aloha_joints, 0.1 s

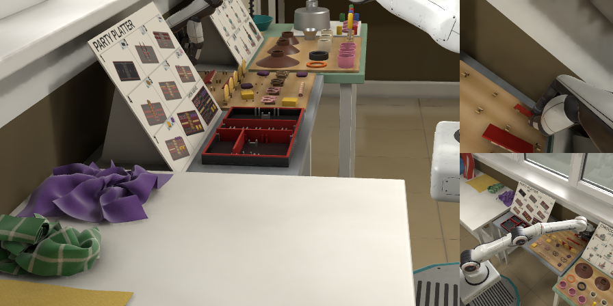R joints 26 61 35 6 63 -58, 860 -287 768, 0 0 -100, 99 11 0, 0, tips 21 52 177, 24 71 178, 9 62 98, -14 57 88, -30 56 79. Torso joints 307. Base. Camera 169 1582 1266, 27 -89 -35, -96 -28 -4
[0.449, 1.069, 0.603, 0.106, 1.100, -1.009, 0.00, 0.021, 0.052, 0.177, 0.024, 0.071, 0.178, 0.009, 0.062, 0.098, -0.014, 0.057, 0.088, -0.030, 0.056, 0.079, 0.307, 0.000, 0.000, 0.000]

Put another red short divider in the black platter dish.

[0.448, 1.070, 0.590, 0.098, 1.113, -1.009, 0.00, 0.022, 0.066, 0.173, 0.025, 0.063, 0.175, 0.009, 0.062, 0.094, -0.014, 0.058, 0.084, -0.030, 0.057, 0.076, 0.307, 0.000, 0.000, 0.000]
